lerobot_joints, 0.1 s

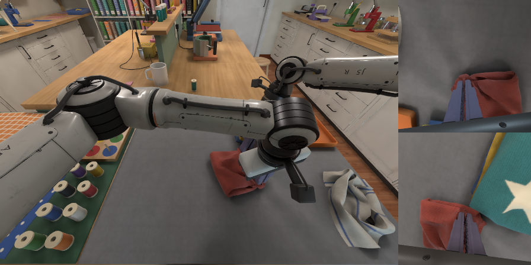R joints 108 39 -117 90 -57 71 26, 466 -158 859, -16 27 -95, 23 -93 -30, 5. L joints 89 -10 -90 91 78 -83 117, 353 -177 860, 16 -17 -97, -24 95 -21, 4. Torso joints 287. Base. Head 0 46. Camera 151 0 1258, 70 0 -72, 0 -100 0
{"right_j1.pos": 107.5, "right_j2.pos": 39.1, "right_j3.pos": -116.8, "right_j4.pos": 90.3, "right_j5.pos": -57.4, "right_j6.pos": 71.1, "right_j7.pos": 25.8, "right_grip.pos": 4, "left_j1.pos": 89.5, "left_j2.pos": -10.5, "left_j3.pos": -89.7, "left_j4.pos": 90.9, "left_j5.pos": 78.3, "left_j6.pos": -82.5, "left_j7.pos": 117.1, "left_grip.pos": 3, "t1.pos": 287.4, "forward.pos": 0.0, "left.pos": 0.0, "turn_left.pos": 0.0, "pan.pos": -0.1, "tilt.pos": 45.7}

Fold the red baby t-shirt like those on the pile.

{"right_j1.pos": 107.3, "right_j2.pos": 39.3, "right_j3.pos": -116.6, "right_j4.pos": 90.0, "right_j5.pos": -57.2, "right_j6.pos": 71.1, "right_j7.pos": 25.3, "right_grip.pos": 7, "left_j1.pos": 89.5, "left_j2.pos": -10.5, "left_j3.pos": -89.7, "left_j4.pos": 90.9, "left_j5.pos": 78.3, "left_j6.pos": -82.5, "left_j7.pos": 117.1, "left_grip.pos": 11, "t1.pos": 287.4, "forward.pos": 0.1, "left.pos": 0.0, "turn_left.pos": 0.0, "pan.pos": -0.1, "tilt.pos": 45.8}
